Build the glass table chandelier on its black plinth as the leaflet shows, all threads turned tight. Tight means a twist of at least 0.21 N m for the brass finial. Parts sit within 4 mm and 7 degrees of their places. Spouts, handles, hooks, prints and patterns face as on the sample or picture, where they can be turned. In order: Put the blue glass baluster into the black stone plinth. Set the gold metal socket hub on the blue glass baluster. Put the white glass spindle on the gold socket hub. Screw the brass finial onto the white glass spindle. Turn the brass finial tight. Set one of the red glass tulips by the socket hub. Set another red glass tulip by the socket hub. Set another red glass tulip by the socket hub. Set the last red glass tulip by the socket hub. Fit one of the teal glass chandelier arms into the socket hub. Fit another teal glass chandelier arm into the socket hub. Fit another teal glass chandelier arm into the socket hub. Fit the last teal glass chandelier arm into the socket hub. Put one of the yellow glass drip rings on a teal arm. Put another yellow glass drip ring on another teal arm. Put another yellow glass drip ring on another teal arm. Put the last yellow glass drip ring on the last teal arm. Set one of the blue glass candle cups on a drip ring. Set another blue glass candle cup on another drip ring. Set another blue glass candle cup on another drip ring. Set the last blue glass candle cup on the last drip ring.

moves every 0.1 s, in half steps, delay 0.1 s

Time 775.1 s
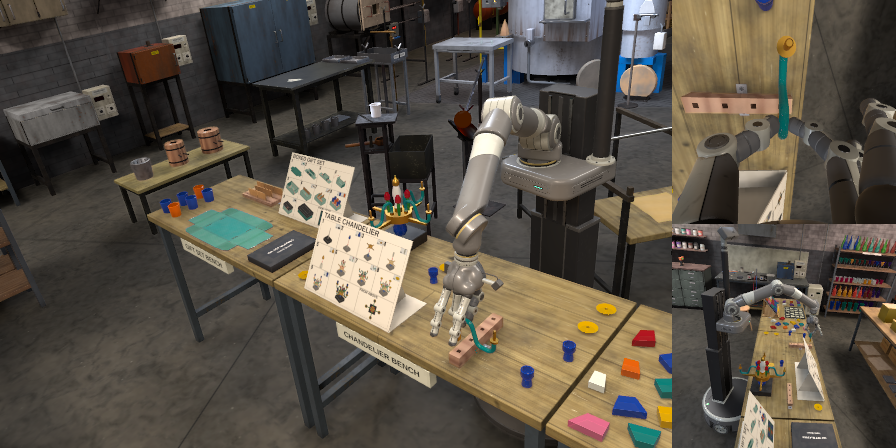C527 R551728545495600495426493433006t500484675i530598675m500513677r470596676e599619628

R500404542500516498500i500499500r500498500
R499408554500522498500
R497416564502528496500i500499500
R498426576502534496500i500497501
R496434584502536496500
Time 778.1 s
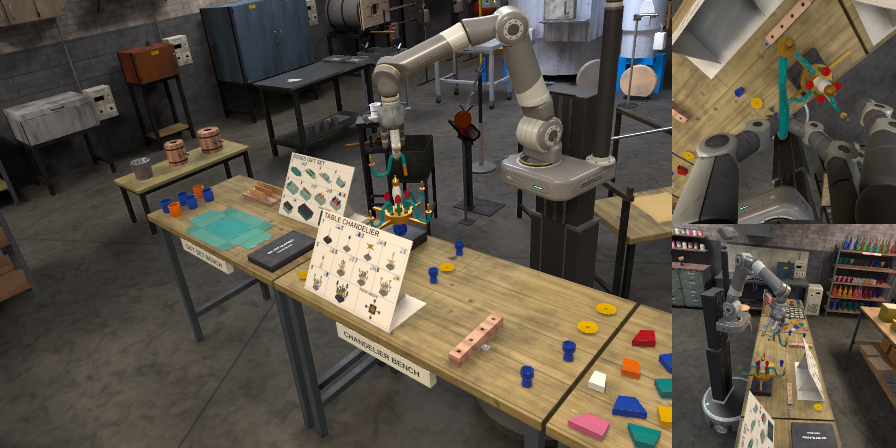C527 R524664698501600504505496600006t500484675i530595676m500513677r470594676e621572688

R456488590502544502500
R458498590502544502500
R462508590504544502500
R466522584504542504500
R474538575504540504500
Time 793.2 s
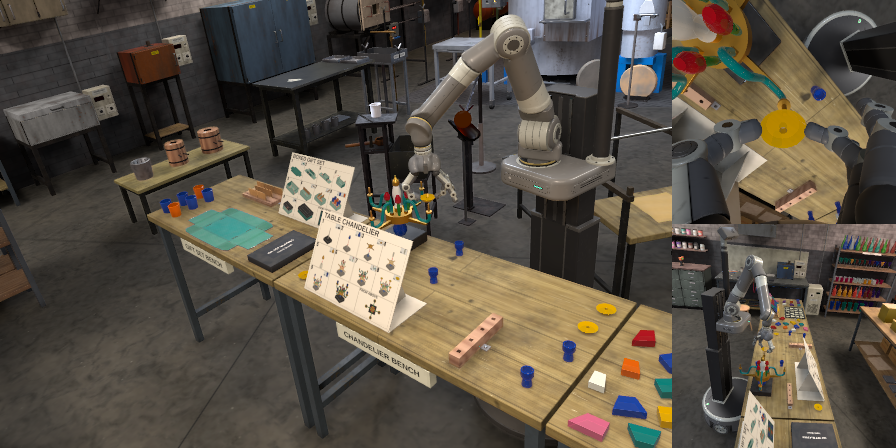C527 R551713698503600499600497493049t500462663i530595676m500534666r470594676e616577671

R502508506498500502500
R502508504498500500500
R500510502
R500510500
R500510500
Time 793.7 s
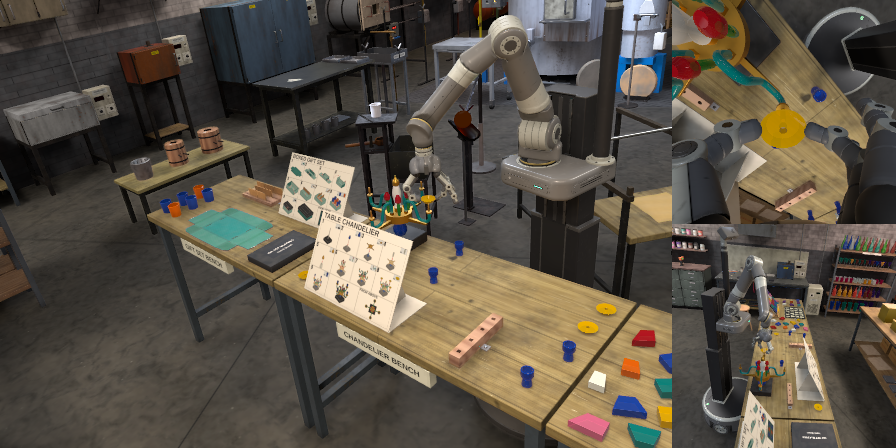C527 R551716699502600497600498493049t500462663i530595676m500534666r470594676e614578671

R500508500
R500510500
R500510500
R502510500
R502510500
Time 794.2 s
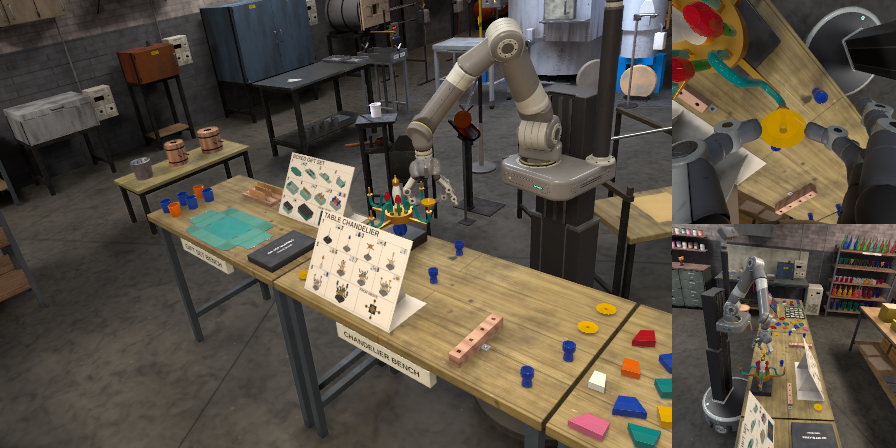C527 R551718699502600497600498493049t500462663i530595676m500534666r470594676e612579670

R500510500
R500510500
R500510500
R500510500
R500510500
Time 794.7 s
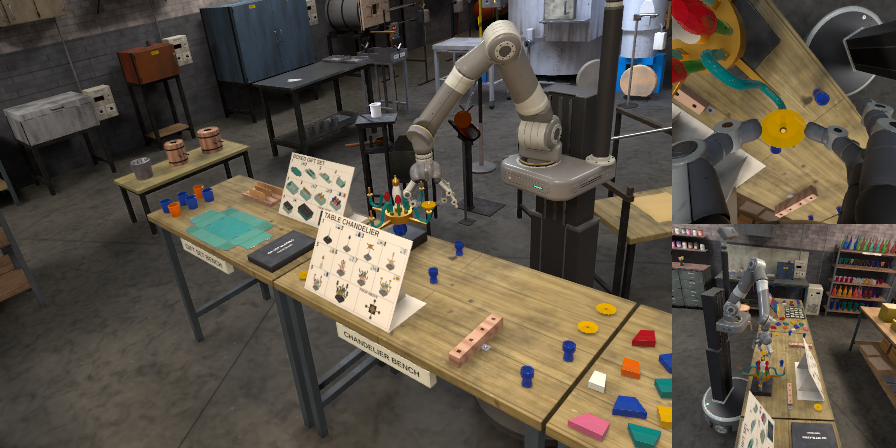C527 R551721699502600497600498493049t500462663i530595676m500534666r470594676e610580669

R500510500
R500510500
R500508500
R500508500
R500506500
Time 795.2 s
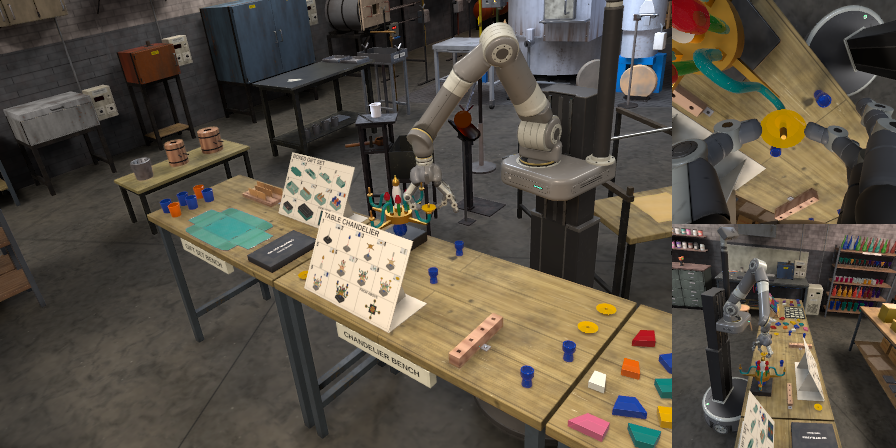C527 R551724699502600497600498493049t500462663i530595676m500534666r470594676e608581669

R500506500
hold
R500502502
hold
R500500500
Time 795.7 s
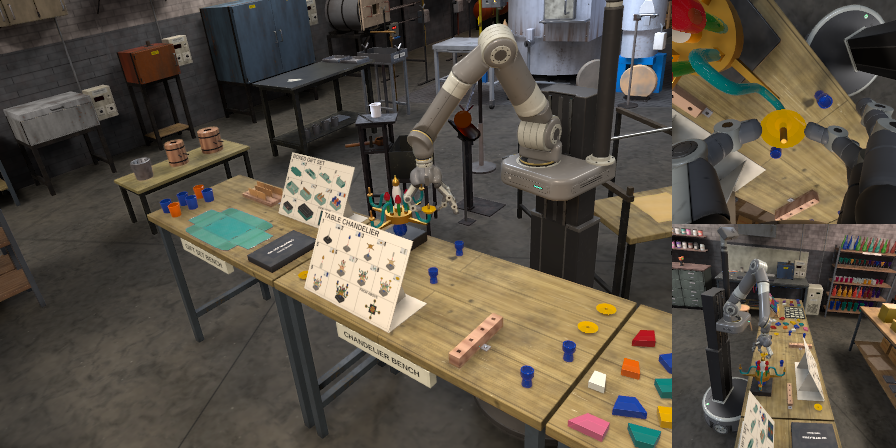C527 R551726699502600497600498493049t500462663i530595676m500534666r470594676e606582669

hold
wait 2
Rt500505499m500493498
R500498500t500501500m500499500
Rt500499501m500501503
R502496500t500497504m500502505
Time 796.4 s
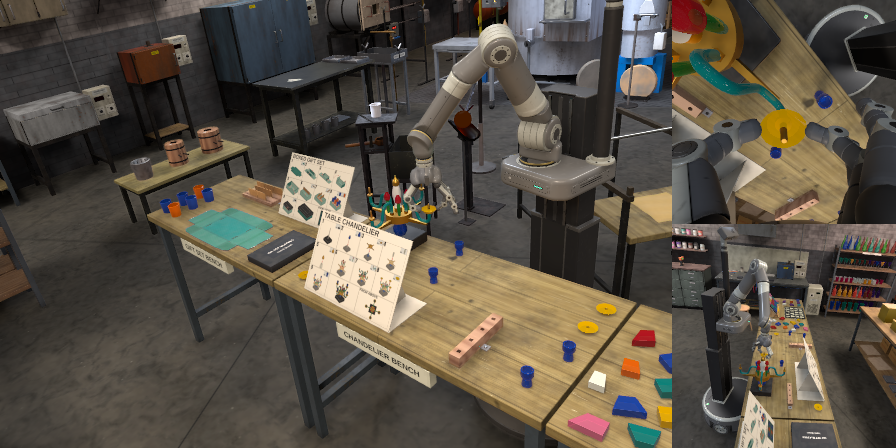C527 R551725699502600497600498493051t500462663i530595676m500536667r470594676e607582669

Rt500497506m500503507
R500498500t500494509i500509496m500504508r500509496
R498498500t500495506i500519490m500504503r500519490
R500496500i500520488m500503501r500520489
R500486500i500516489m500502499r500517489
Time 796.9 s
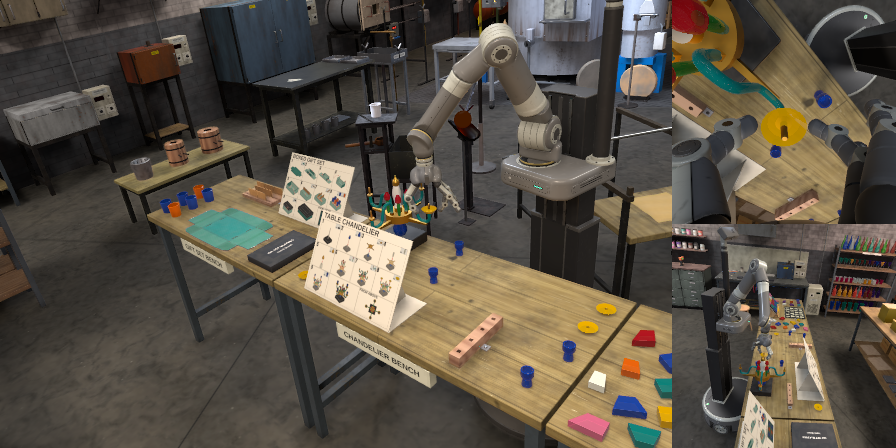C527 R551725699502600497600498494063t500454672i530607670m500541675r470607670e607582669

R502478498i500513490m500502500r500512490
R504470492498496500500t500500499i500509493r500508493
R507468480498488500500t500503496i500506495m500499496r500507494
R516482455500474500500t500504499i500502499m500496499r500503498
R525500433500460502500t500502497i500502498m500499497r500502498
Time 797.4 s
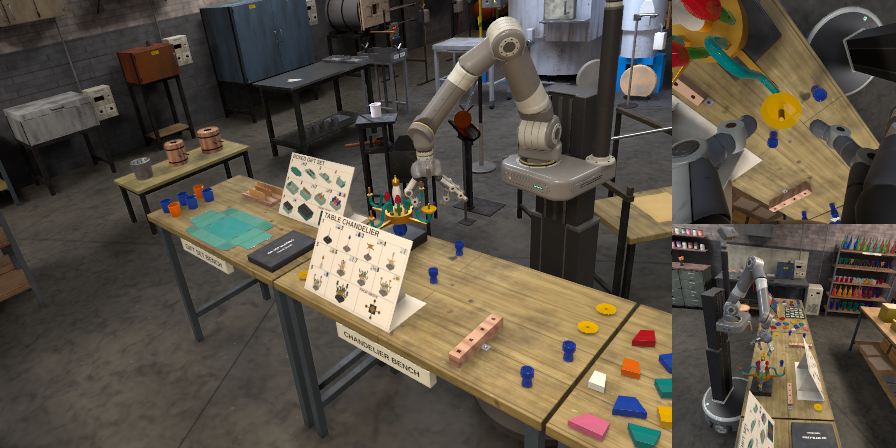C527 R553718693502600497600498504062t500456671i530624658m500541672r470625657e616577670

R530510414500450502500t500504499i500499501m500495499r500499501
R533516404500444502500t500500498i500500499m500501498r500500499
R535522402500442502500t500499499i500503497r500503497
R537524402498444500500r500503497
R535524400498444500500i500503497r500505496
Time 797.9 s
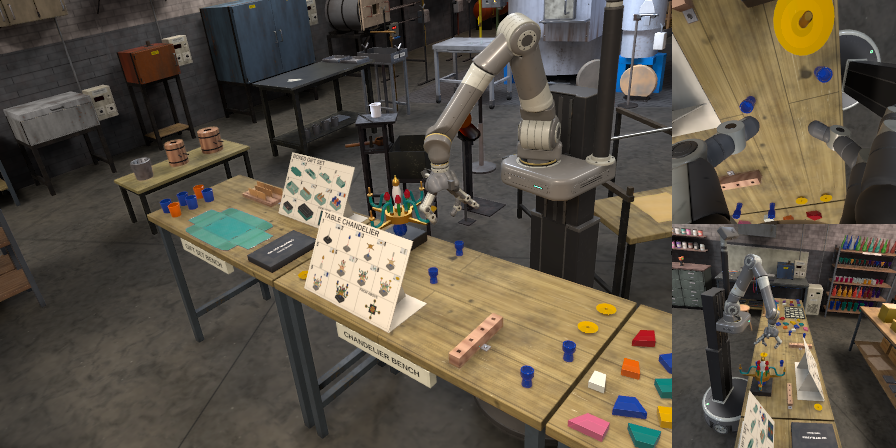C527 R562722670502600498587500550060t500458669i530621660m500541671r470621660e622576668

R535524402498442502500i500504496
R537526404498442502500r500503497
R541526406498444502500i500503497
R543526406498442502500
R548526408498442500500
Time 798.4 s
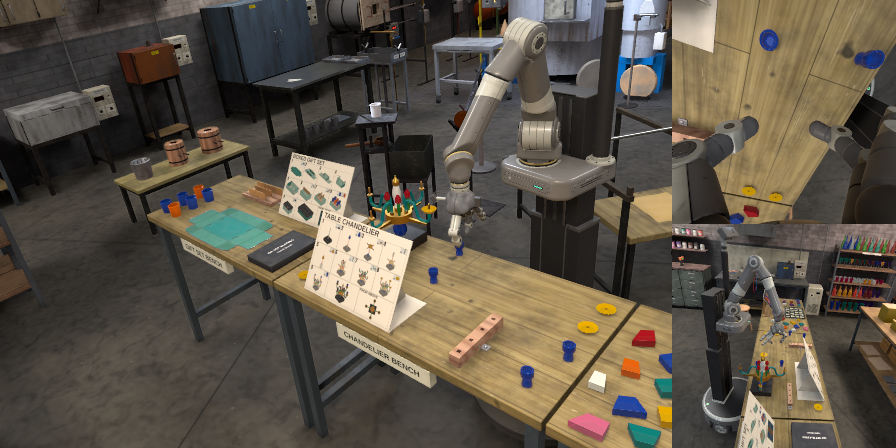C527 R574730640501600499541501591061t500457669i530620661m500541671r470625656e625579658

R552526411498442500500i500503497e503512472
R556526413498442502500r500499501e503514472
R558526417498442502500i500503497
R562528419498442500500i500503497
R566528419498442500500i500503497
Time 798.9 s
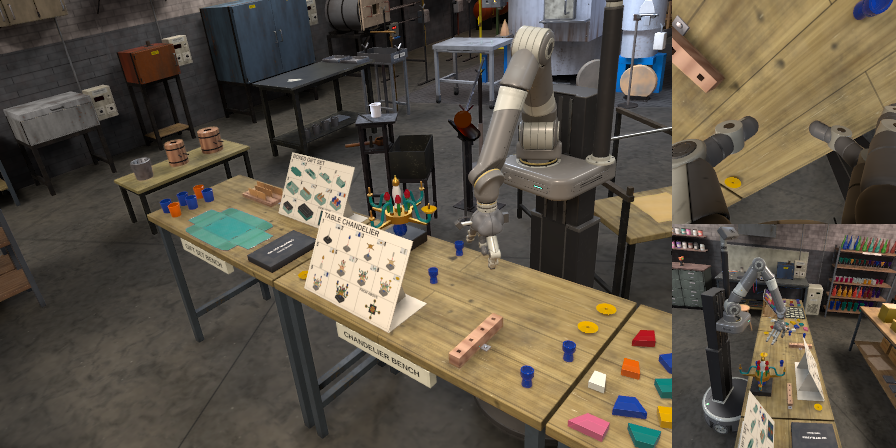C527 R590738616501600499485501599061t500457669i530619662m500541671r470624657e627583648

R568526423500442500500i500503497
R570526424498442500500i500503497
R575526428498442500500
R575526432498442502500
R577526434498444500500
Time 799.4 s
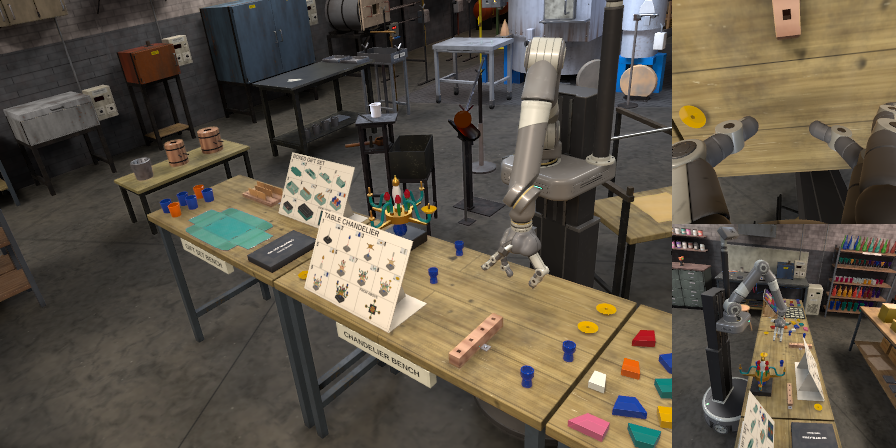C527 R608745597501600499438501579061t500457669i530616665m500541671r470624657e632588639

R577526436500446500500i500506495
R575526438500446500500
R575526440498448500500
R571526442498450500500i500505496
R569526445500452500500i500505496
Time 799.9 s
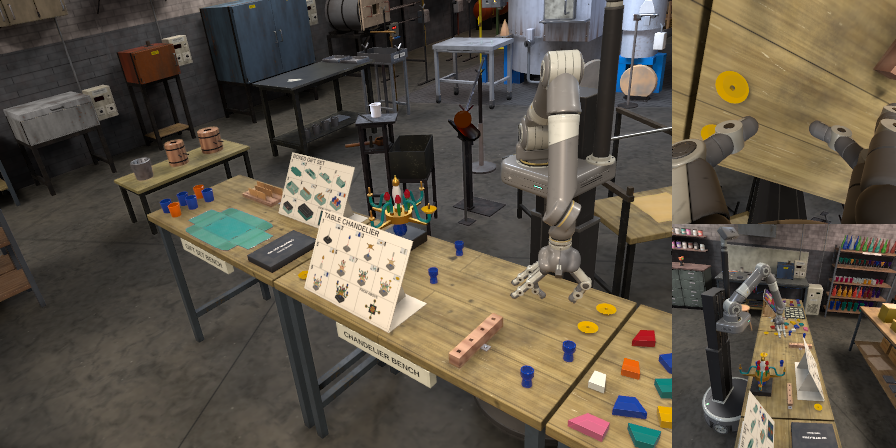C527 R629752579500600500407500536061t500457669i530618663m500541671r470624657e640596628

R565528447500454500500i500505496
R556528455498462500500i500504496
R544528464498470500500
R525526479500482500500
R508524494500494500500
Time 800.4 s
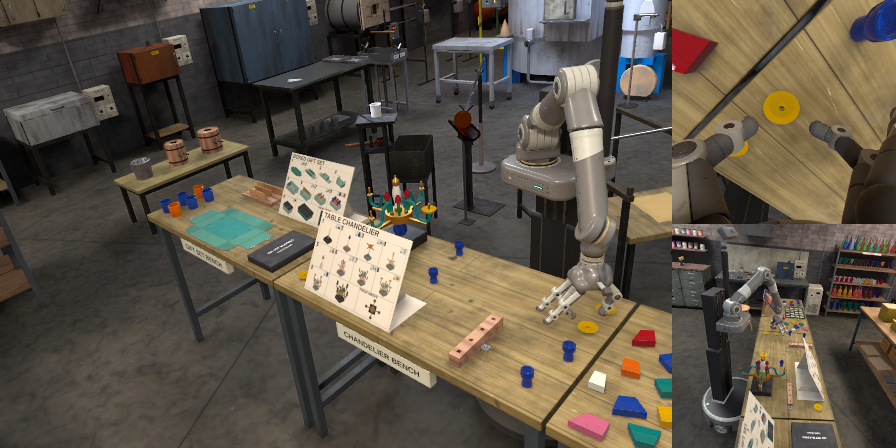C527 R645761567500600501400500499061t500457669i530624657m500541671r470624657e647608618

R500514500
R498502502498500498500
hold
R500500500
hold
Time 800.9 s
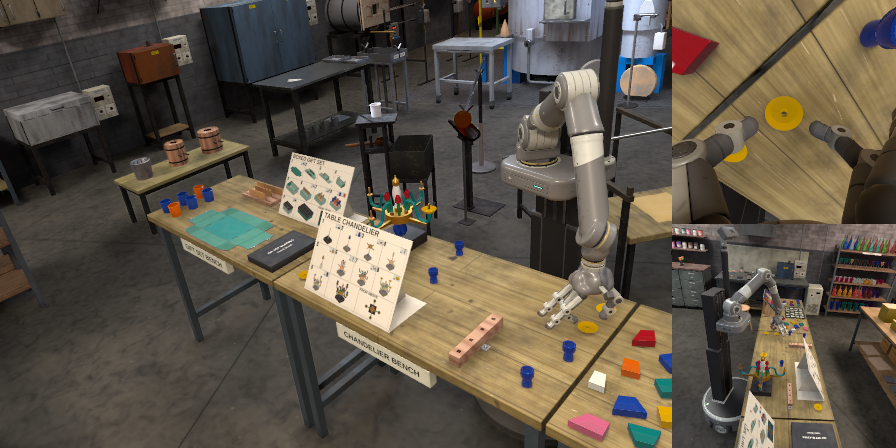C527 R645763567500600500400500498061t500457669i530624657m500541671r470624657e646609617

hold
R500508500
R500520498
R500528498
R500530498
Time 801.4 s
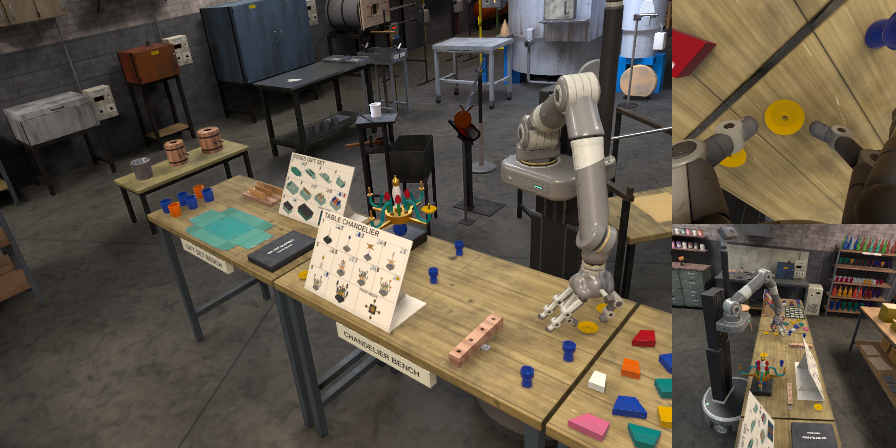C527 R645767566500600500400500498061t500457669i530624657m500541671r470624657e646612615

R500526500
R500516500t500502497m500496494
R500512500t500504494m500498498e496508496
R500510500t500503499i500498502m500496500r500498501e494508496
R498510500t500507498i500494505m500491499r500494505e498508496
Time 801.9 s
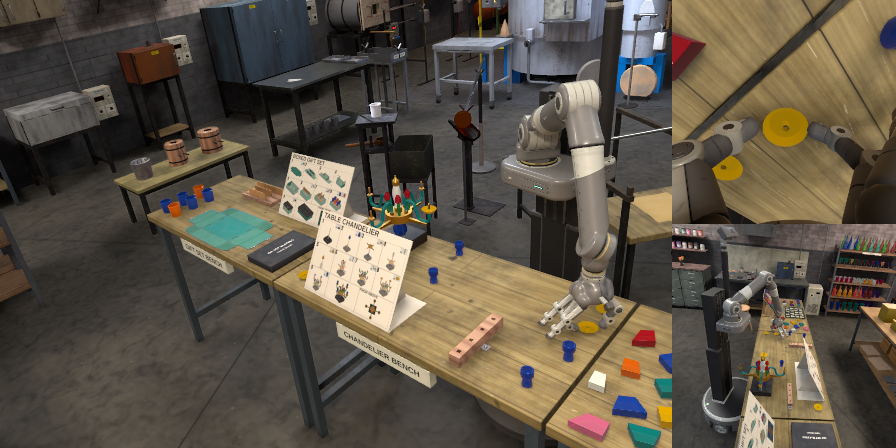C527 R645771566501600500400501498056t500459665i530624657m500539668r470624658e645615613

R498508500t500510498i500493506m500484496r500493506e502506496
R500510502t500511497i500492506m500484495r500492506e504506496
Ri500492506r500492506e504504498
Rt500510497i500492506m500488495r500492506
Ri500492505r500492505
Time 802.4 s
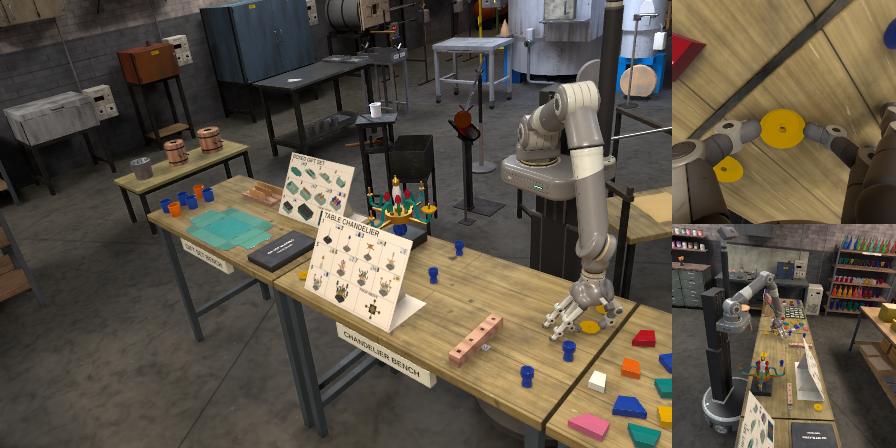C527 R645772566501600500400501498048t500461664i530613666m500533666r470613666e645616613

R496504502t500510496i500492505m500488495r500492505
R498494502i500492505m500488495r500492505
R498484504i500492505r500492505
R489472513500500500500i500492505m500487494r500492505
R471464525i500492504r500492504
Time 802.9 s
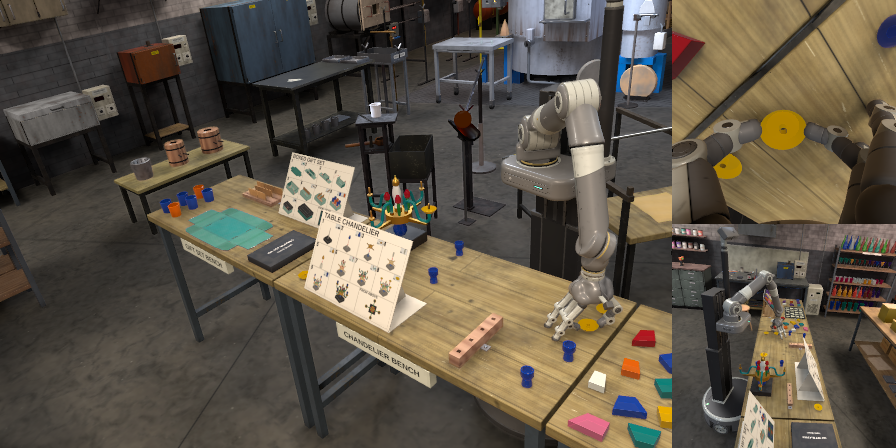C527 R644769567500600500400500498048t500462662i530603673m500534665r470603673e645613615

R452462542
R437462557
R427462566500502500500i500496501m500487496r500496501
R425464568
R423466568
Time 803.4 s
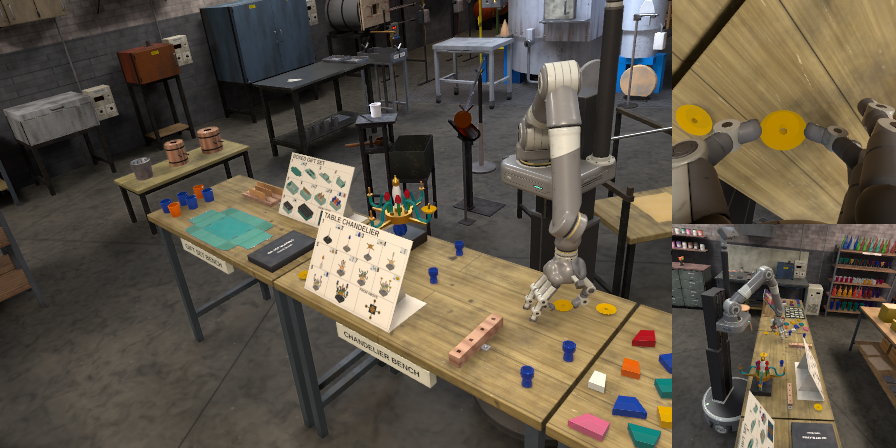C527 R626758582500600499400500499048t500462662i530595676m500534665r470595676e634600626

R423466570502502500500
R423468570
R423468570
R423468568502502502500
R423470568
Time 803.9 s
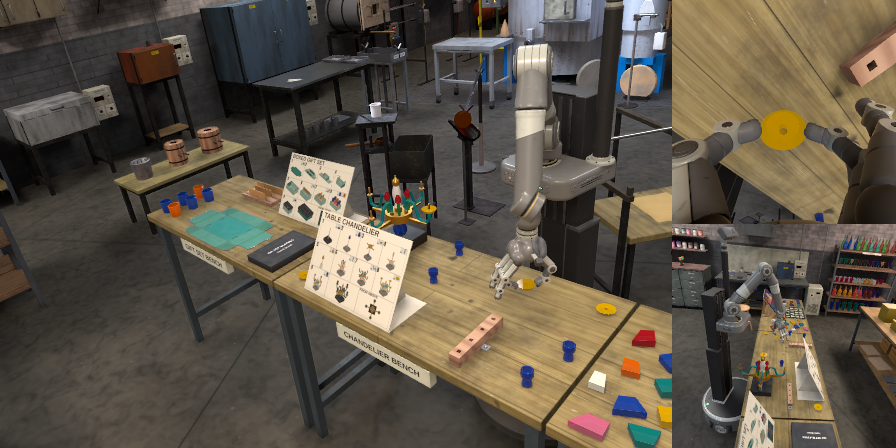C527 R605749602500600499400500500048t500462662i530594676m500534665r470594676e622590641

R423470570e457476560
R423470570
R423470570500502500500
R423470568
R423470568502502500500
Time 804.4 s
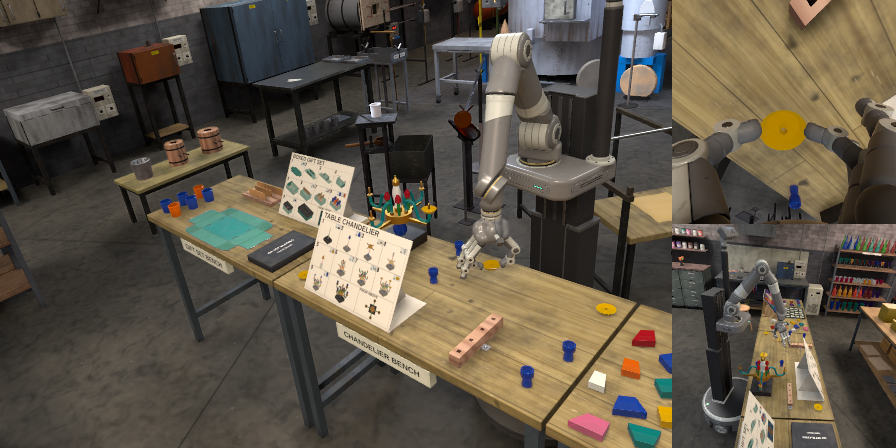C527 R585741619499600499400499501048t500462662i530594676m500534665r470594676e613585655

R421472570502502502500
R423472570
R423470570
R423470568500502500500
R423472568
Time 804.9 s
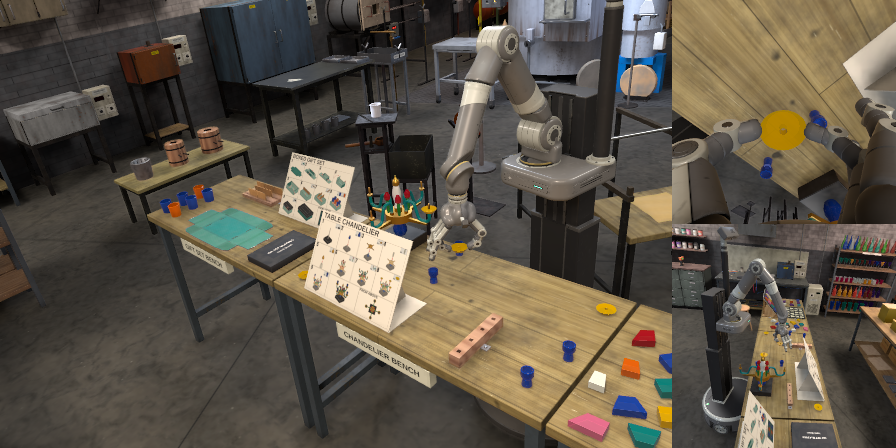C527 R562732641499600499400499503048t500462662i530594676m500534665r470594676e606581673

R425472568502502502500
R427472566502502502500
R427472566
R427474566500502500500
R427474564
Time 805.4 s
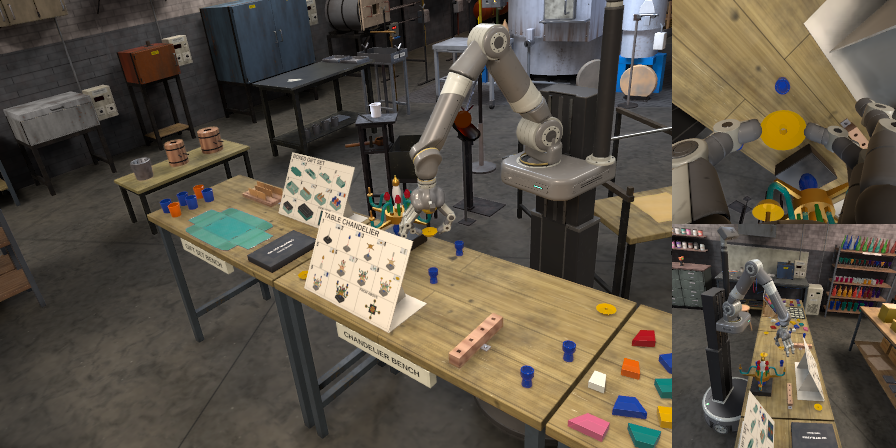C527 R541725659499600499400499504048t500462662i530594676m500534665r470594676e602581683

R429474564
R431474563502502502500
R431476561
R433476559
R433476559500502500500
